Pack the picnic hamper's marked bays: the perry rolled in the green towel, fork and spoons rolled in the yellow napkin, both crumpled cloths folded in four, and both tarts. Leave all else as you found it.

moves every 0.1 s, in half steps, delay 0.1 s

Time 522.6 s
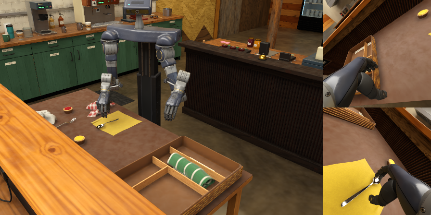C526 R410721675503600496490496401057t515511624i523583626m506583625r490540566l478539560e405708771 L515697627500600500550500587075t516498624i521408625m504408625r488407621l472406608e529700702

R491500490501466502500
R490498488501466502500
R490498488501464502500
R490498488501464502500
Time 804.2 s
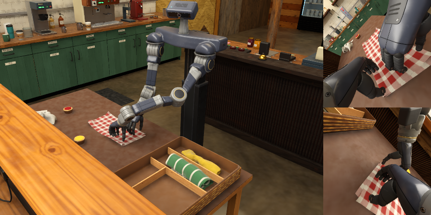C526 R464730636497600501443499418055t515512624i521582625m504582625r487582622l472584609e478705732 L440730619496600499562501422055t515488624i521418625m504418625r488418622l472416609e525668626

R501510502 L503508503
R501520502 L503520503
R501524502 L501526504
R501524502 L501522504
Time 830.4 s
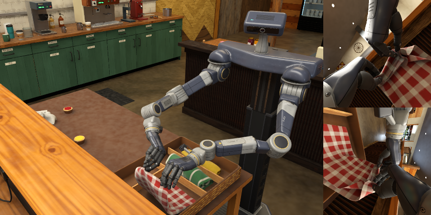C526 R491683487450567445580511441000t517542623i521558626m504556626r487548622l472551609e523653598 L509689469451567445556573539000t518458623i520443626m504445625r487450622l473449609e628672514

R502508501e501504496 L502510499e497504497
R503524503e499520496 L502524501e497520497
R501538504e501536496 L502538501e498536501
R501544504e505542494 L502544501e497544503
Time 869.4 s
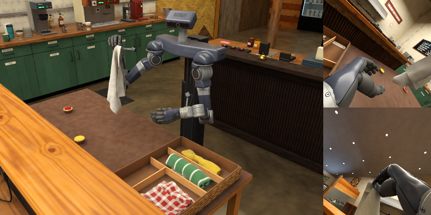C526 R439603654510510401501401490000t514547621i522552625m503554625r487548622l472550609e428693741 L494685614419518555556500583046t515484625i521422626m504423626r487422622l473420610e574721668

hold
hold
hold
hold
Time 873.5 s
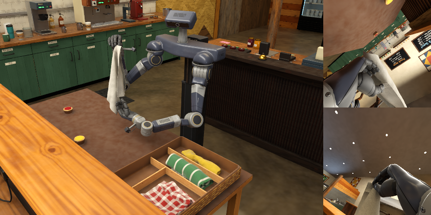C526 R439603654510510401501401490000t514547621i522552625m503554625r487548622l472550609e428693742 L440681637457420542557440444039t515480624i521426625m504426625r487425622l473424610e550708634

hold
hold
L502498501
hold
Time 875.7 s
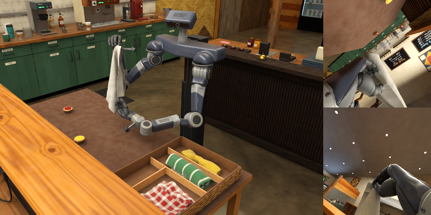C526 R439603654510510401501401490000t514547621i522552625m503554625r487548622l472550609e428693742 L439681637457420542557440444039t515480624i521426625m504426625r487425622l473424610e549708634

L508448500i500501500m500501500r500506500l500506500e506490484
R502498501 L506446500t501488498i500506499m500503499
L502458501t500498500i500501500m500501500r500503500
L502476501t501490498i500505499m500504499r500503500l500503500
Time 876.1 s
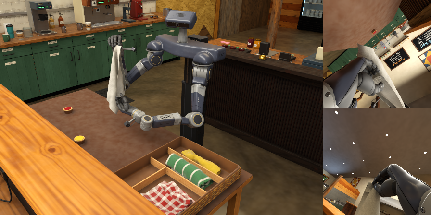C526 R439603654510510401501401490000t514547621i522552625m503554625r487548622l472550609e428693742 L440672637457420542557440444028t516473623i521430625m504429625r487431622l473429610e550707632

L502490499t499504501i500499501m500501501r500498500l500498500
hold
hold
hold
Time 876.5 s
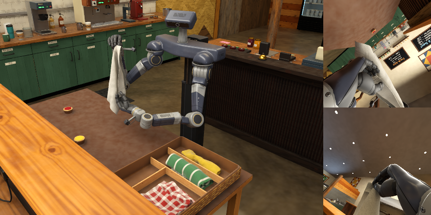C526 R439603654510510401501401490000t514547621i522552625m503554625r487548622l472550609e428693742 L440670637457420542557440444030t515475624i521430625m504430626r487430622l473428610e550706631

hold
hold
hold
hold
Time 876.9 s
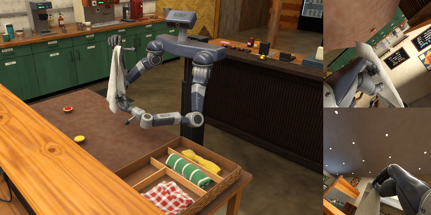C526 R439603654510510401501401490000t514547621i522552625m503554625r487548622l472550609e428693742 L440670637457420542557440444031t515476624i521430626m504430626r487429622l473427610e550706631

hold
hold
hold
hold
hold
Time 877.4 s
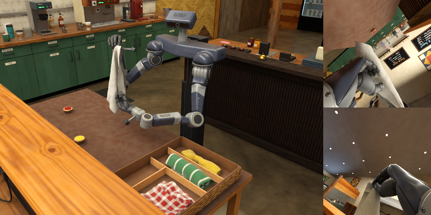C526 R439603654510510401501401490000t514547621i522552625m503554625r487548622l472550609e428693742 L440670637457420542557440444031t515476624i521430626m504430626r487429622l473427610e550706631

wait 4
L510500497
L515500495
L517500501
L515498508
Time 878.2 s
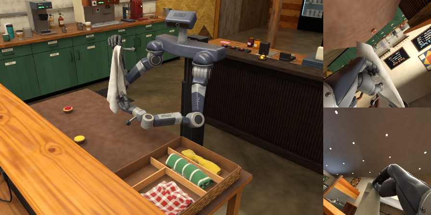C526 R439603654510510401501401490000t514547621i522552625m503554625r487548622l472550609e428693742 L442670636457420542557440444031t515476624i521430626m504430626r487429622l473427610e551707631

L509496510
hold
hold
L502500499
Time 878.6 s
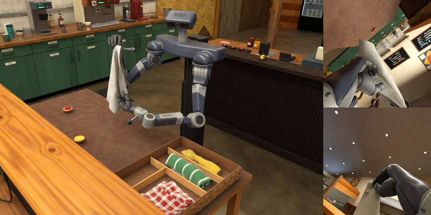C526 R439603654510510401501401490000t514547621i522552625m503554625r487548622l472550609e428693742 L443670637457420542557440444031t515476624i521430626m504430626r487429622l473427610e553708632

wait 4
L502498501
hold
Li500502500m500502500r500501500
Lt500495500i500506500m500506500r500505500l500504500
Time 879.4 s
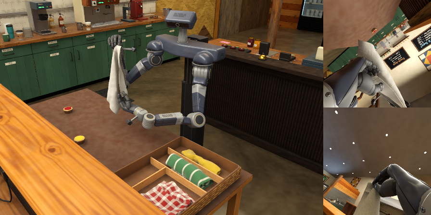C526 R439603654510510401501401490000t514547621i522552625m503554625r487548622l472550609e428693742 L443670637457420542557440444031t515476624i521430626m504430626r487429622l473427610e553708632

L503498503
L506498505i500506500m500506500r500506500l500504500
L506500505t500496500i500506500m500506500r500506500l500505500
Li500506500m500506500r500506500l500505500
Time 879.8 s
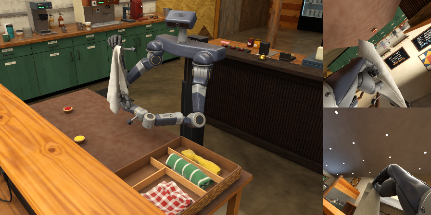C526 R439603654510510401501401490000t514547621i522552625m503554625r487548622l472550609e428693742 L444670637457420542557440444019t515471624i521437626m504437626r487436622l473432610e553708632

Lt500496500i500506499m500506499r500506500l500506500
Lt500496500i500506499m500506499r500506500l500506500
Lt500496500i500505500m500506500r500506500l500506500
Lt500496500i500504500m500505500r500506500l500506499
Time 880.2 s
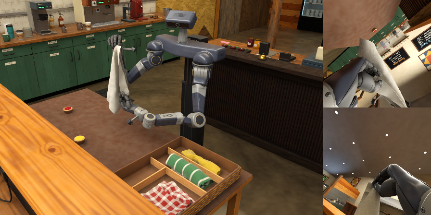C526 R439603654510510401501401490000t514547621i522552625m503554625r487548622l472550609e428693742 L444670638457420542557440444006t515466624i521445625m504445625r487444622l473439610e553708633

Lt500496500i500504500m500505500r500506500l500506499
Lt500496500i500505500m500505500r500506500l500505500
Lt500495500i500505500m500504500r500505499l500504500
Lt500494500i500505499l500505500
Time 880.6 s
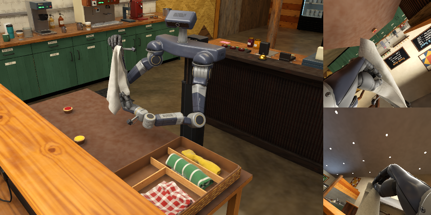C526 R439603654510510401501401490000t514547621i522552625m503554625r487548622l472550609e428693742 L444670638457420542557440444000t515464625i521448626m504451626r487451622l473446609e553708633

Lt500492499
Lt501489497i500507498m501504498
Lt503478491i499512495m501507496
Lt504470486i498516493m501510495
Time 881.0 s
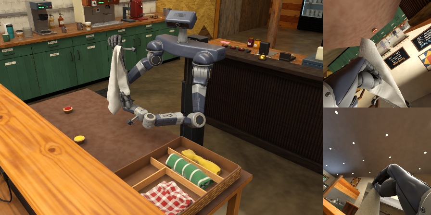C526 R439603654510510401501401490000t514547621i522552625m503554625r487548622l472550609e428693742 L444670638457420542557440444000t515461625i521452625m504451626r487453621l473451609e553708633

Lt504471486
hold
Li498516492
hold
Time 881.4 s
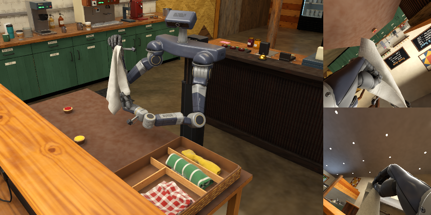C526 R439603654510510401501401490000t514547621i522552625m503554625r487548622l472550609e428693742 L444670638457420542557440444000t514458624i521452625m502452626r487453621l473451609e553708633

hold
hold
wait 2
R498504509504498501500 L510496497488498502500
R494508514509494503500 L517494495476494503500
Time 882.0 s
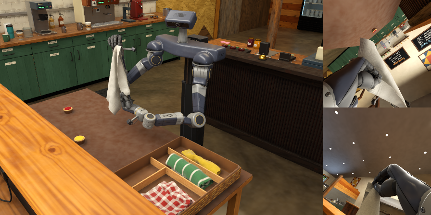C526 R439603654510511401501401489000t514547621i522552625m503554625r487548622l472550609e428693742 L444670638457421543557439445000t514458624i521452625m502452626r487453621l473451609e553708633

R493508517509492503500 L519492494470492505500
R493510517509492503500 L519492494471492507500
R493510517509494503500 L521490494473492506500
R493510517509494503500 L521490494472492504500e518488482
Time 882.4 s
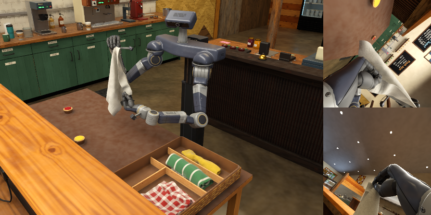C526 R437606658515518403504402482000t514547621i522552625m503554625r487548622l472550609e427692745 L448669636457430557563431463000t514458624i521452625m502452626r487453621l473451609e556707630

R491512517509492503500 L521490494470494505500
R491514517509492503500 L521488494470494505500
R491514517509494503500 L521486494472492504500
R491514517507494504500e498496515 L521486494473492506500
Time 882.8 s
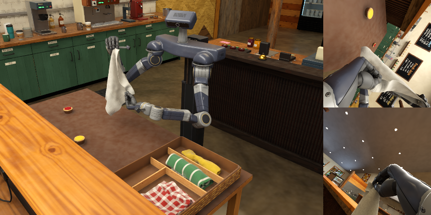C526 R434609662520526405508403475000t514547621i522552625m503555625r487548622l472550609e427691747 L452667635455443569567427483000t514458624i521452625m502452626r487453621l473451609e560704627

R491514519507492504500 L521486494473492506500
R491516517509492503500 L521484494472492504500
R490518516509492503500 L521482494472494504500
R490518516509492503500 L522482496473494506500
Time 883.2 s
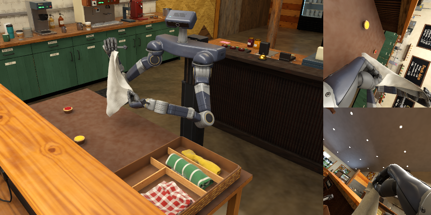C526 R432614666525533409513406469000t514547621i522552625m503555625r487548622l472550609e426691751 L457664633452459578570429505000t514458624i521452625m502452626r487453621l473451609e565702624

R491520517509494503500 L522482496471492507500
R491520517509494503500 L524480495470492505500
R493520517509492503500 L522480497472492504500e520482483
R492522515509492503500 L520480496473492506500
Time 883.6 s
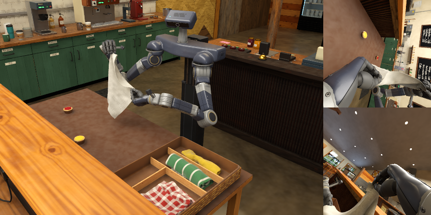C526 R429618669528539412516408464000t514547621i522552625m503555625r487548622l472550609e426691752 L461661633449473582572434522000t514458624i521452625m502452626r487453621l473451609e568700623

R491522513509494503500 L520478496473494506500
R491522513509494503500 L520478498472494504500
R493522512509492503500 L519478501472492504500
R493524512509492503500 L519476501473492506500
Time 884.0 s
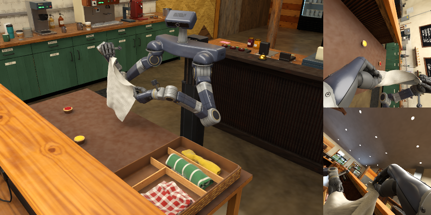C526 R427624672532546417521411459000t514547621i522552625m503555625r487548622l472550609e426690754 L465658632446489583572443540000t514458624i521452625m502452626r487453621l473451609e572696620

R495524512509494503500 L519476501473492506500
R495524512509494503500 L518478503472492504500
R497524509509492503500 L516478504472492504500
R497522509509492503500 L516478504472494504500
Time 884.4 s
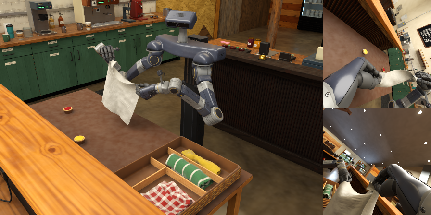C526 R426630675535553422525415454000t514547621i522552625m503555625r487548622l472550609e426690755 L468653632440505580571457555000t514458624i521452625m502452626r487453621l473451609e575693617

R498522509509492503500e497494509 L514478506470494505500e514476485
R498524509509494503500 L514478506471492507500
R498522509509494503500 L514478506473492506500
R500522508509492503500 L512480507472492504500
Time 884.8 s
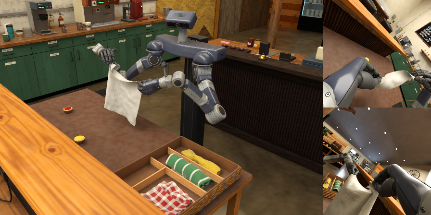C526 R425636676538559428530419449000t514548621i522552625m503555625r487548622l472550609e426689756 L471649632435520574569473567000t514458624i521452625m502452626r487453621l473451609e578688615

R500522506509492503500 L512482507472492504500
R500520506509492503500 L512480507473494506500
R502520506509494503500 L511480509473494506500
R504518505507494504500 L509484510474492504500
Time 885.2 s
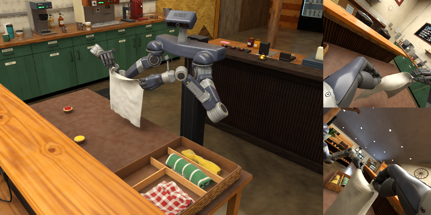C526 R425641678540565435535424446000t514548621i522552625m503555625r487548622l472550609e425688757 L473645633431532564566492575000t514458624i521452625m502452626r487453621l473451609e580684613

R501510504505496503500 L506490506484496503500
hold
hold
L502500501
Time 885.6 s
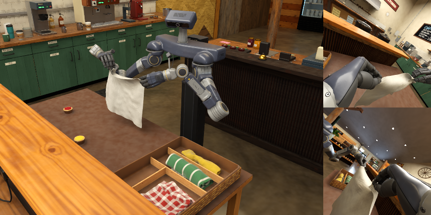C526 R425643679541567438537426444000t514548621i522552625m503555625r487548622l472550609e425688757 L473644634428537559564500577000t514458624i521452625m502452626r487453621l473451609e581682612

hold
hold
hold
hold
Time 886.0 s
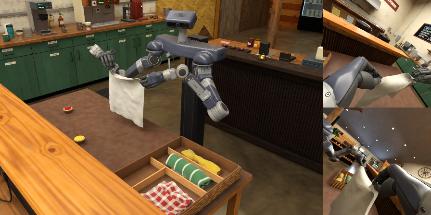C526 R425643678541567438537426444000t514548621i522552625m503555625r487548622l472550609e425688757 L473644634429537559564500577000t514458624i521452625m502452626r487453621l473451609e581682612

hold
hold
hold
hold
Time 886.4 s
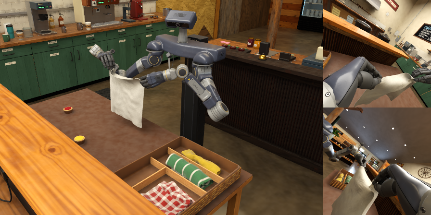C526 R425643678541567438537426444000t514548621i522552625m503555625r487548622l472550609e425688757 L473644634429537559564500577000t514458624i521452625m502452626r487453621l473451609e581682612

hold
hold
hold
hold
